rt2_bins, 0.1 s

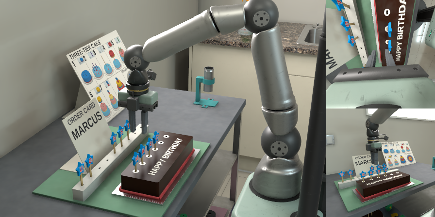R 451 110 1041, 0 0 -100, -100 0 0, 26. Camera -115 1374 1688, 33 -86 -39, -93 -36 0

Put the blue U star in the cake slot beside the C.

0 137 144 126 128 128 128 195
